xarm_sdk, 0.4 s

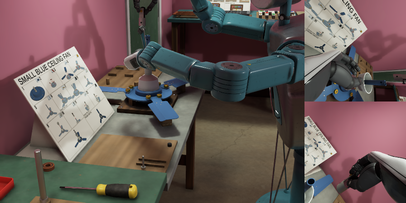R 715 -60 382, 37 5 -93, 89 28 37, 15, tips 15 29 124, 24 59 125, 6 59 126. L 670 147 255, 0 -100 0, -82 0 57, 17, tips 15 -31 124, 24 -63 125, 6 -63 126. Base. Camera 288 1520 616, 22 -91 -36, -97 -23 -2
right.set_servo_cartesian([715.0, -60.2, 382.0, 158.2, 3.3, 105.9])
right.set_gripper_position(133)
right.move_thumb(15.4, 28.8, 124.2)
right.move_index(24.0, 58.6, 125.2)
right.move_middle(6.2, 59.1, 126.0)
left.set_servo_cartesian([670.3, 146.9, 254.7, 89.8, -55.1, 0.3])
left.set_gripper_position(150)
left.move_thumb(15.3, -31.1, 124.3)
left.move_index(24.0, -62.8, 125.4)
left.move_middle(6.3, -63.3, 125.6)
base.move(0.0, 0.0, 0.0)

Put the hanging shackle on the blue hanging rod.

right.set_servo_cartesian([678.0, 7.8, 372.5, 158.5, 4.4, 106.4])
right.set_gripper_position(1)
right.move_thumb(14.9, 41.9, 120.3)
right.move_index(22.9, 53.5, 123.5)
right.move_middle(5.9, 51.5, 122.6)
left.set_servo_cartesian([670.1, 147.3, 254.9, 89.8, -55.2, 0.2])
left.set_gripper_position(144)
left.move_thumb(15.5, -31.2, 124.3)
left.move_index(24.0, -62.6, 125.3)
